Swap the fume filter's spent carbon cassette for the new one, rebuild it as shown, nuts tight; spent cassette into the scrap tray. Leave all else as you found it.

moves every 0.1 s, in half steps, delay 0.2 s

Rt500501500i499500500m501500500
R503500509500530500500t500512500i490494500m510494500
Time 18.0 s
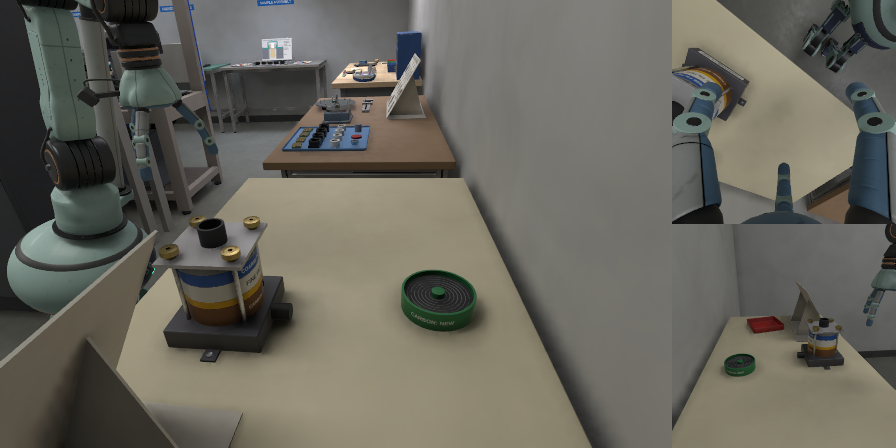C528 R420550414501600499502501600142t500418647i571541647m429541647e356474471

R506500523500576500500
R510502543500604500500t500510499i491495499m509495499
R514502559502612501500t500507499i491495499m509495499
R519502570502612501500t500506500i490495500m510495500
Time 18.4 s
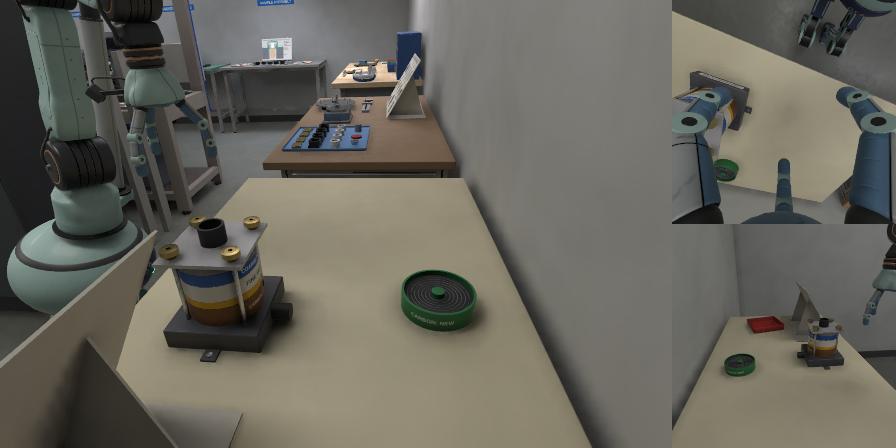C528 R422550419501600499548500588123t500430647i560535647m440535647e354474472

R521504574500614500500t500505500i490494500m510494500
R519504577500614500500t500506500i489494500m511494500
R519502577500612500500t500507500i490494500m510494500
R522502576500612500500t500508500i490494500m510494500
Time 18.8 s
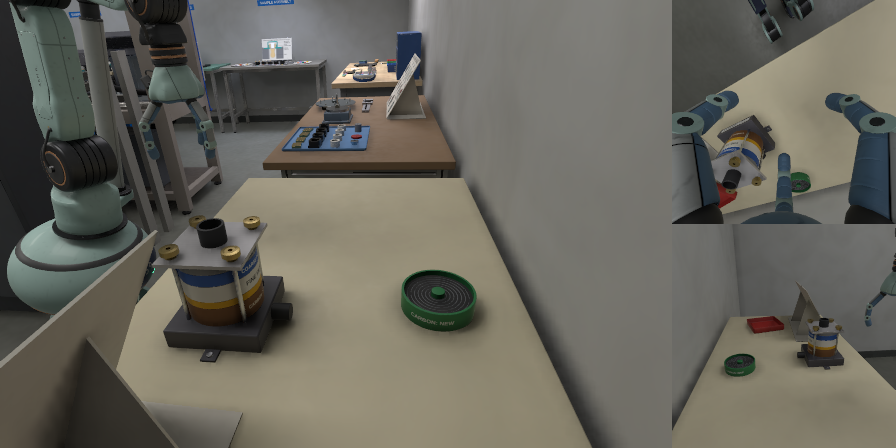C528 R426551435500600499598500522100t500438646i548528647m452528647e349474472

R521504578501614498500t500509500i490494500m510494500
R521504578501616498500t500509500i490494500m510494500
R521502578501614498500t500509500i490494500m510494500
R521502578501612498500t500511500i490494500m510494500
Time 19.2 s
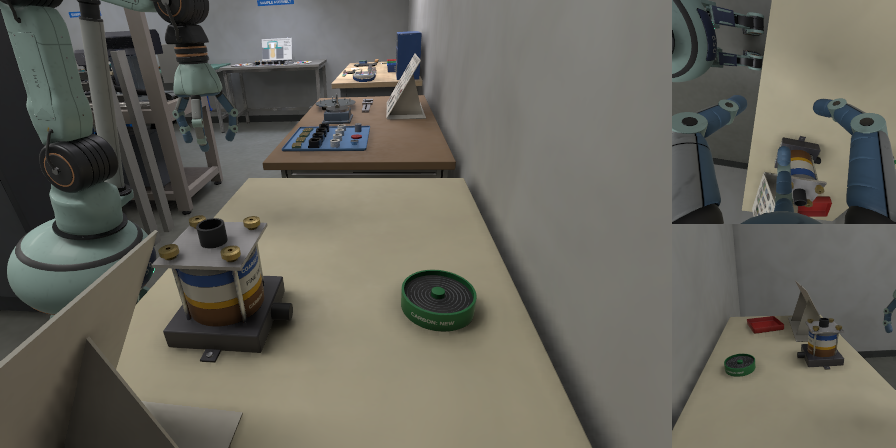C528 R430551452500600499581500441074t500449646i536521647m464521647e347473470

R521504578501616498500t500512500i489494500m511494500
R521504578501614498500t500512500i491495500m509495500
R521504578501614498500t500512500i495497500m505497500
R520502575501614498500t500512500i497498500m503498500
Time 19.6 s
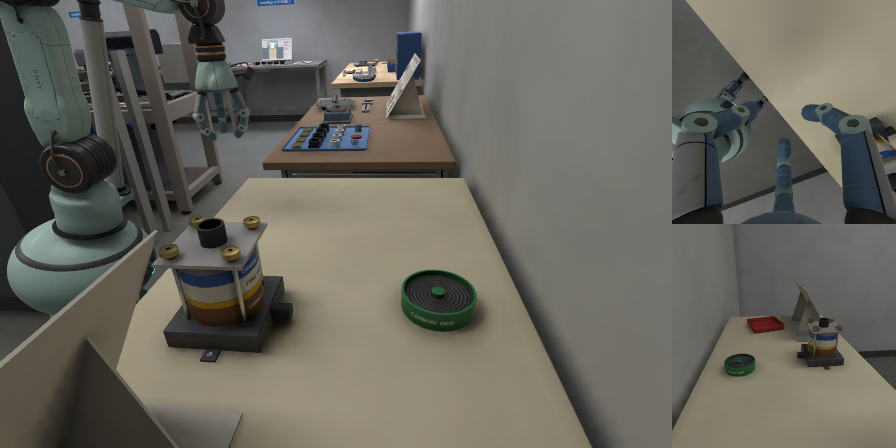C528 R435552468500600499510499401047t500463647i524514647m476514647e350474467

R520502575501616498500t500504499i493496498m507496498
R518502564501614498500t500517493i476486487m524486487
R512504548501612498500t500507498i492495497m508495497
R506502530503586499500t500516494i484491491m516491491
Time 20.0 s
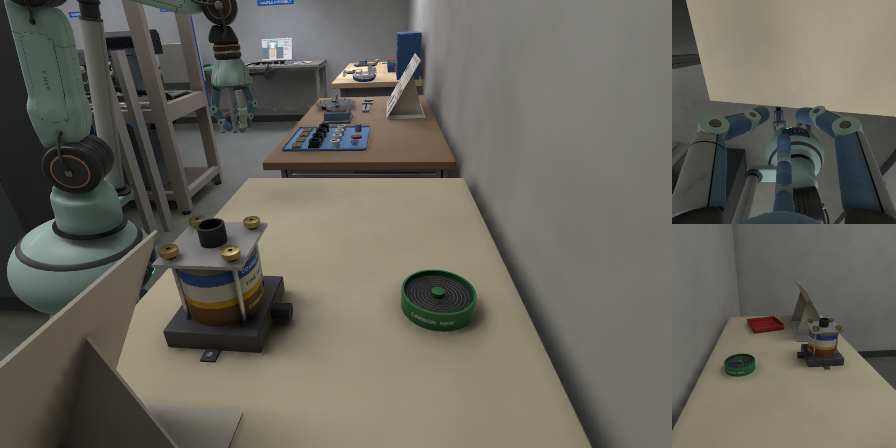C528 R439552484500600499432499427023t500475645i514508644m486508644e356474466

R504500512502540501500t500494504i514508507m486508507
Ri514508506
R500500500
hold
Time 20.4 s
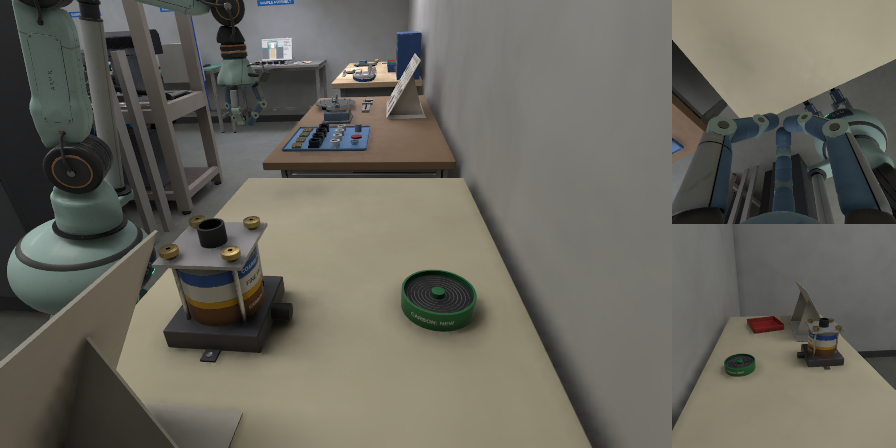C528 R440553488500600500409500458021t500479645i515508645m485508645e358475466

B500499500
B501497500
B502494500
B502490500
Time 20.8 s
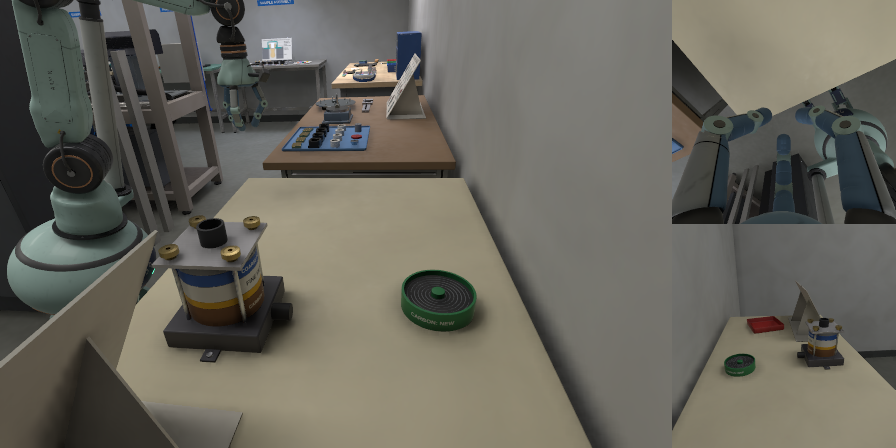C528 R440553487500600500410500457033t500475647i521512646m479512647e358475466

B503487500
B504484500
B505482500
B505479500
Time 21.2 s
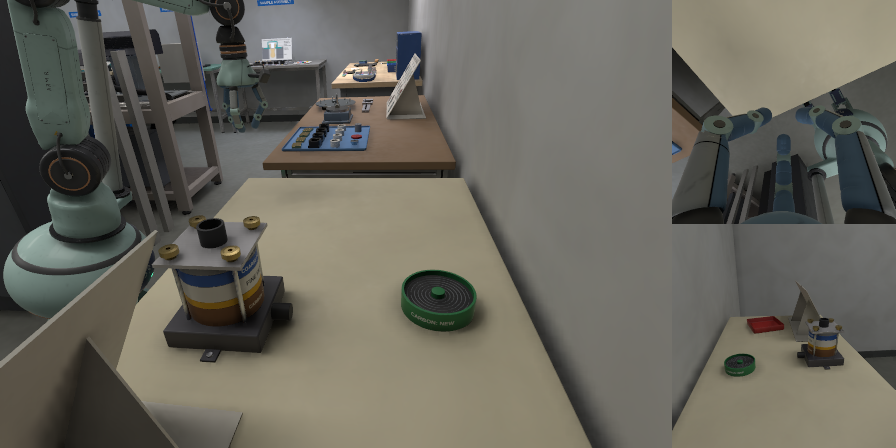C528 R441553482500600500410500457033t500475647i521512646m479512647e359475460

B506476500
B507474500
B508471500
B508469500
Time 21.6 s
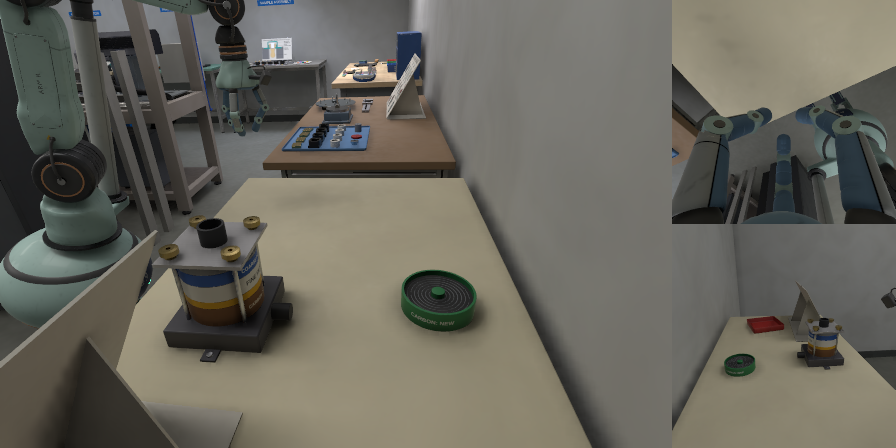C528 R443553472500600500410500457033t500475647i521512646m479512647e361475450

B508467500
B509465500
B509464500
B509463500
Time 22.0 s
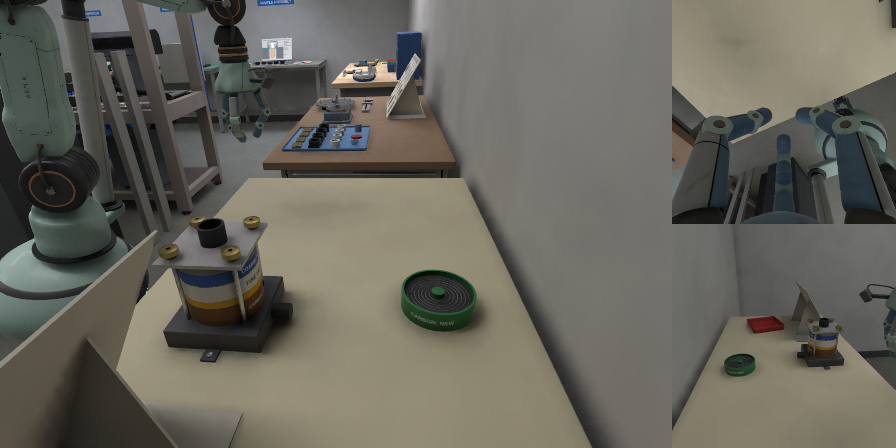C528 R447553458500600500410500457033t500475647i521512646m479512647e365475436

B509463500
B510462500
B510461500
B510460500
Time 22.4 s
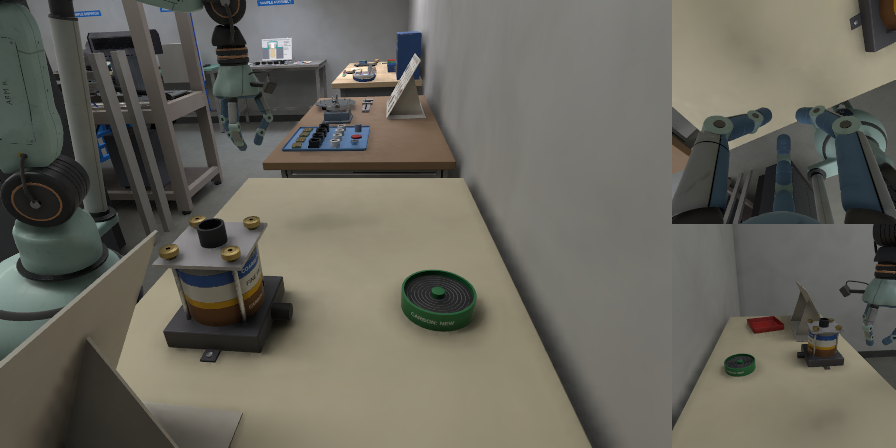C528 R450553441500600500410500457033t500475647i521512646m479512647e368475420

B510460500
B510461500
B510462500
B510462500
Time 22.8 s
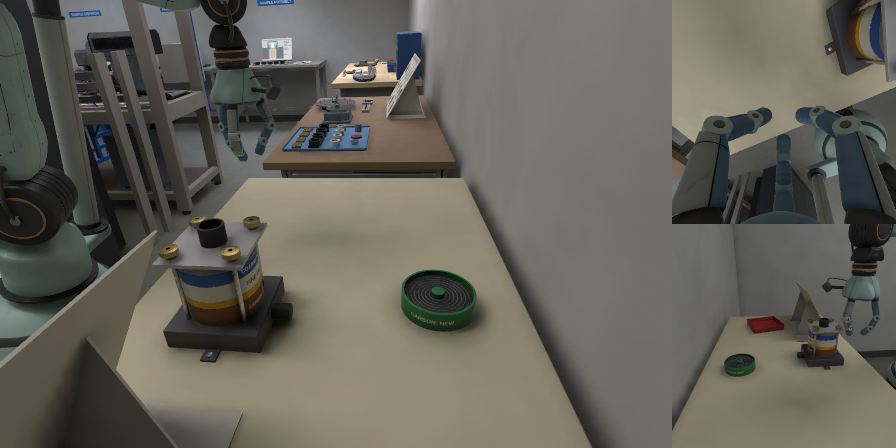C528 R454553424500600500410500457033t500475647i521512646m479512647e372475402

B510462500
B509464500
B509466500
B508468500
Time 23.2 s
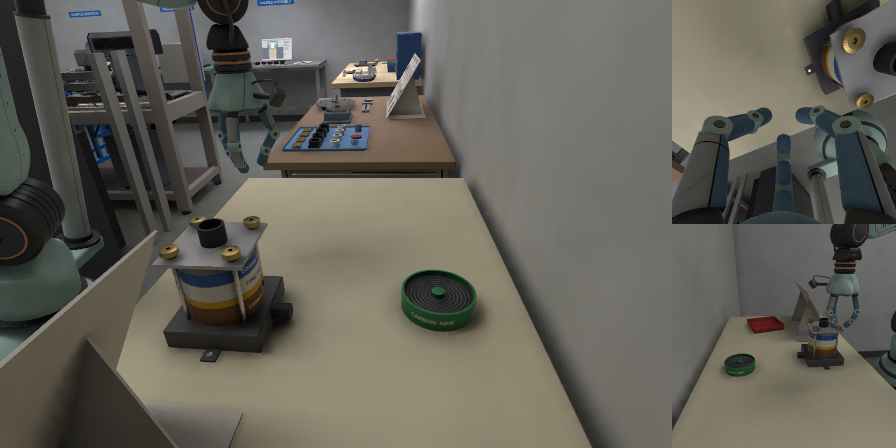C528 R458553407500600500410500457033t500475647i521512646m479512647e376475386

B508469500
B507471500
B506474500
B506477500
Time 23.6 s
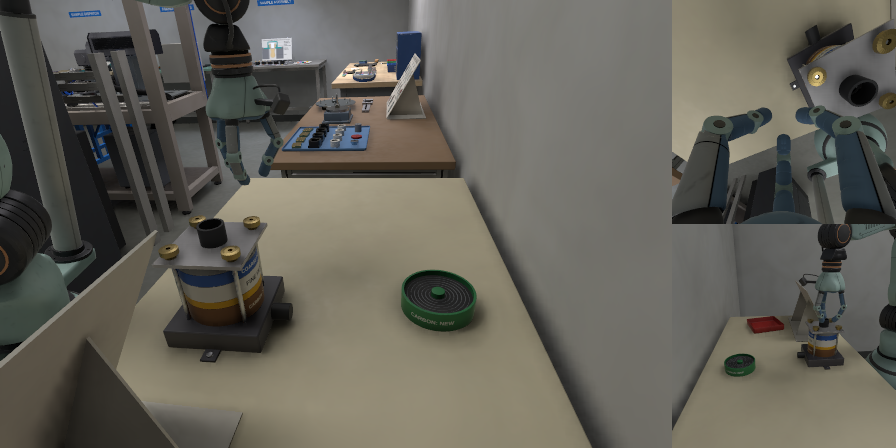C528 R461553394500600500410500457033t500475647i521512646m479512647e379475373

B506479500
B505482500
B503485500
B503488500
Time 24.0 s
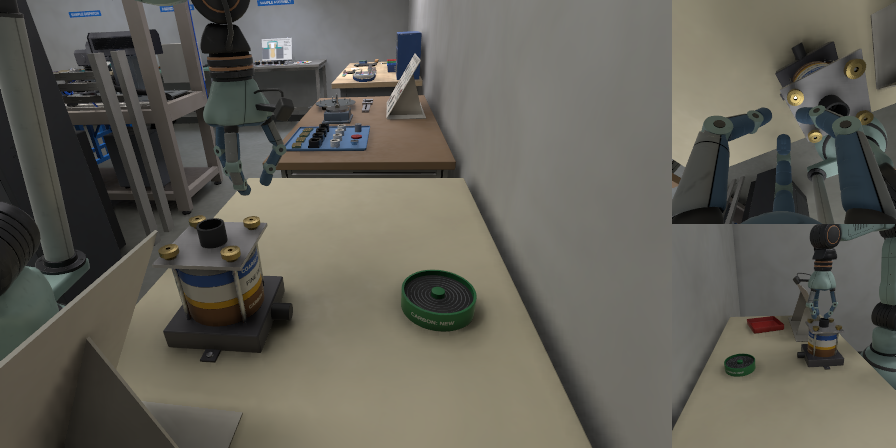C528 R464553385500600500410500457033t500475647i521512646m479512647e381475363

B502491500
B502494500
hold
hold
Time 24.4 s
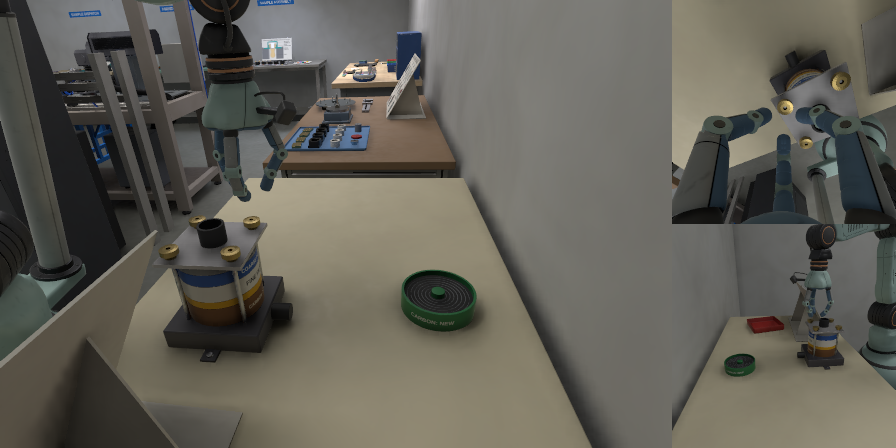C528 R465553380500600500410500457033t500475647i521512646m479512647e382475359

hold
hold
hold
R497518501
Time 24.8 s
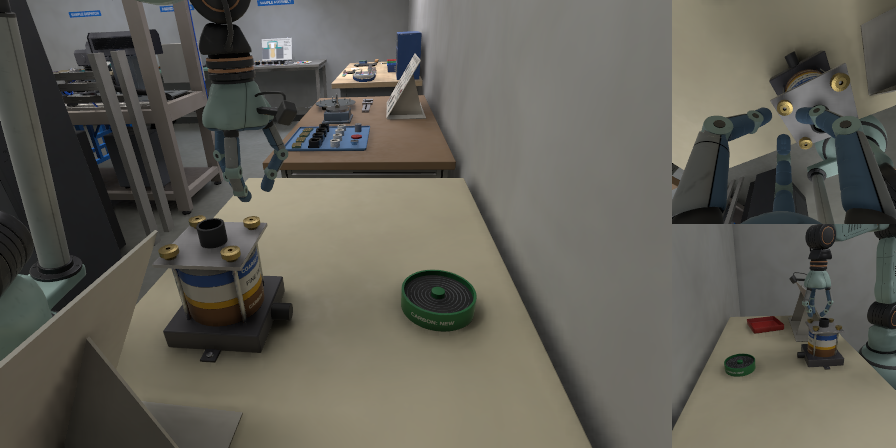C528 R464553381500600500410500457033t500475647i521512646m479512647e382475359

R494538501
R493548503
R493548503
R494544501
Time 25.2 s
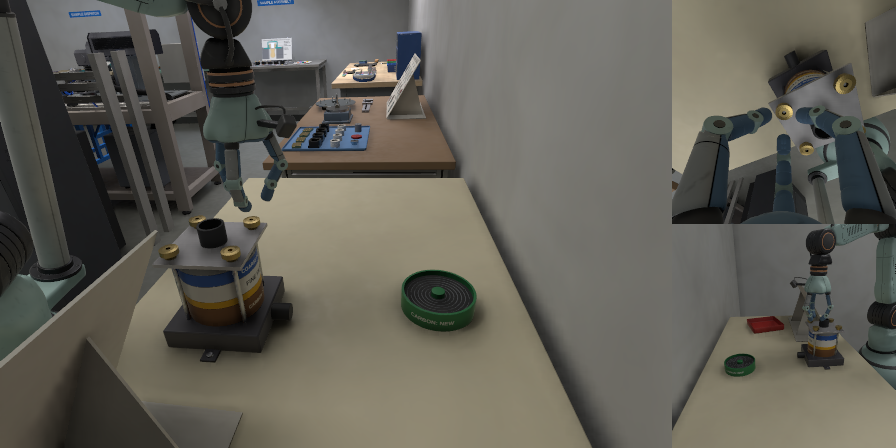C528 R464559381500600500410500457033t500475647i521512646m479512647e383475359

R497536501t500505500i496498500m505497500
R498522499
R500508500t500505500i496498500m505497500
Rt500504500i496498500m501500499
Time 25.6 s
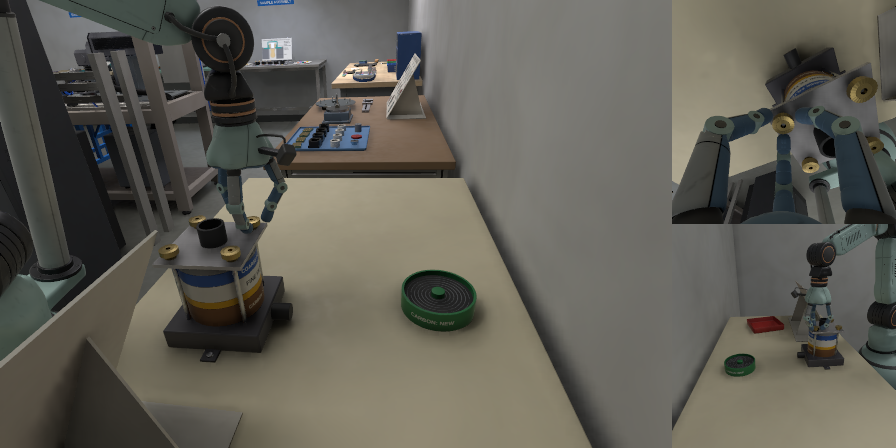C528 R463567381500600500410500457026t500479647i519511646m482510647e385475360

Rt500504498i496498498m507497497
Rt500510495i488493494m514492492
R500500500500496500500t500513493i485492491m518489490
R500500500500482500500t500515493i483490490m520488488
R500500500500466500500t500517492i481489488m522486486
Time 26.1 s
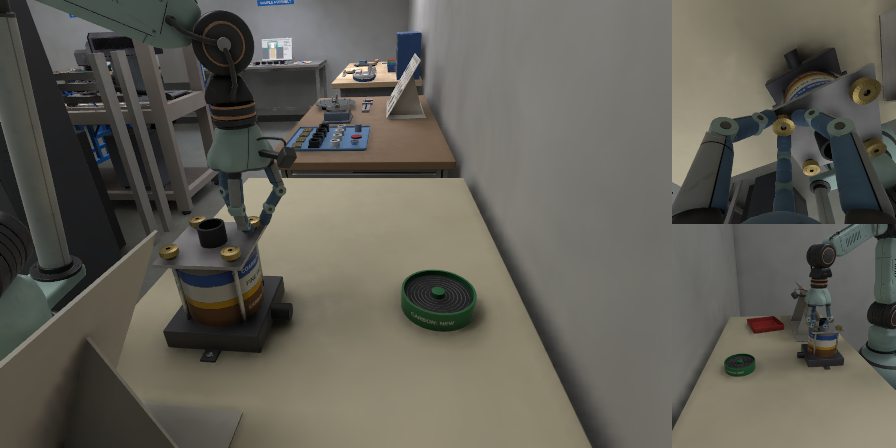C528 R463567381500600500410500457021t500481646i516509646m484510646e385475360

R500498500500450500500
R501498498500448500500t500516492
R500500500500466500500m523488487
hold
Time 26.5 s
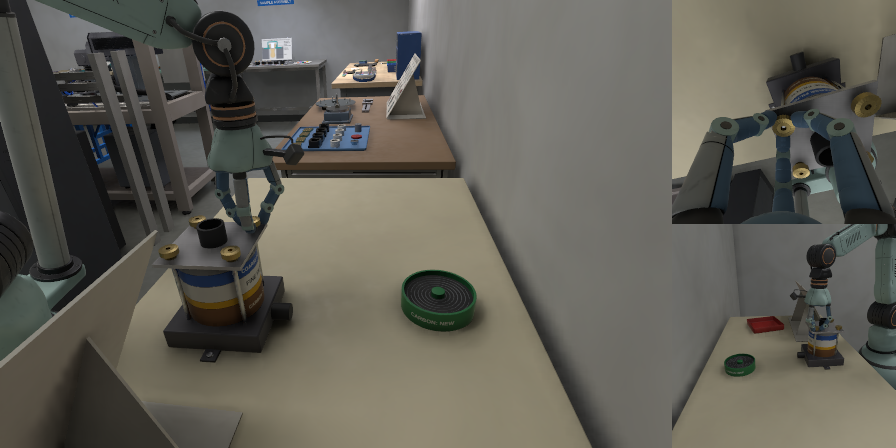C528 R463567381500600500426500433020t500482646i514509645m483508646e385475360

R498498499m523489487
hold
R500500500500492500500i483488489
R500498500502454501500i484488489m522490487
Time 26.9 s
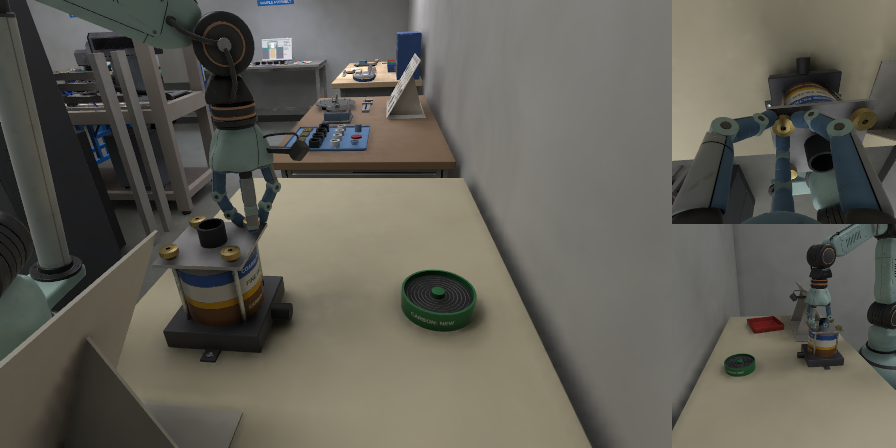C528 R463567381500600500432500426019t500482646i514509645m484508646e385475360

R500498500502414501500t500515492i484488490
R500500500501396498500t500516491i483487488m523489486
R498498499501394498500t500519490i480486487m526487484
R499498497500392500500t500521488i478485484m528486481
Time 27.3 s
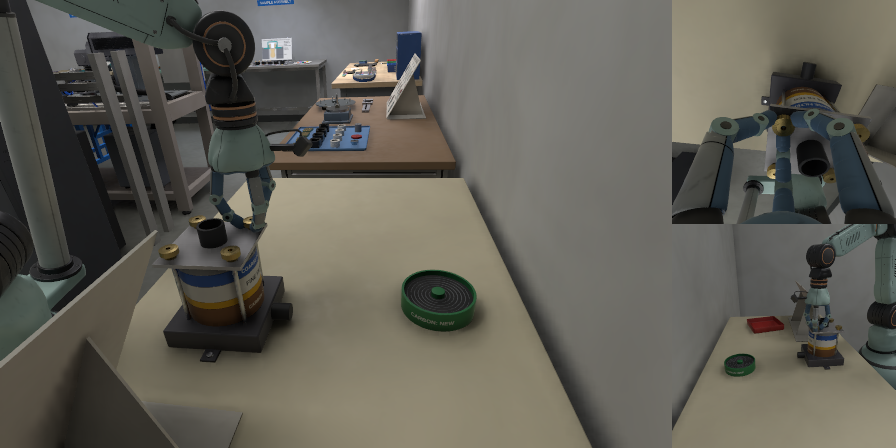C528 R463567381499600500470500405019t500482646i514509645m484508646e385475360

R501500498500390500500t500522488i476484483m529488481
R499500497502390501500
R499498497503392499500i478483483
R501500498503392499500i477483483
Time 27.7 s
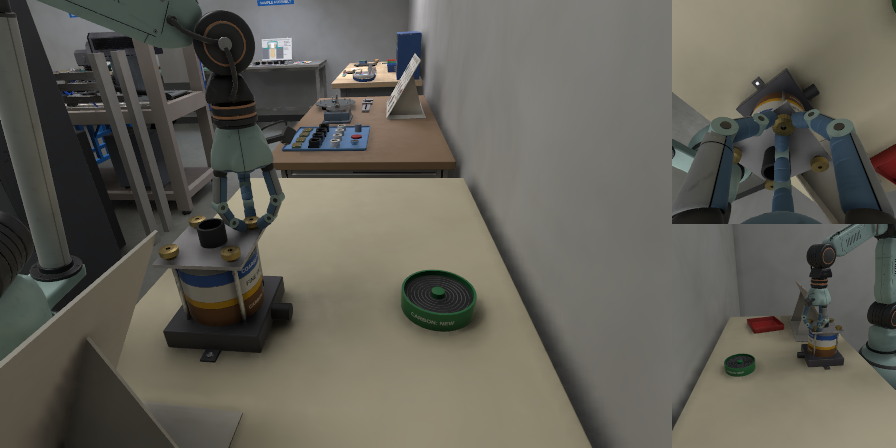C528 R463567381500600499547500412019t500482646i514509645m484507646e385475360

R500498500500392500500
R500498500500392500500
R500500500502392501500
R500500500502392501500
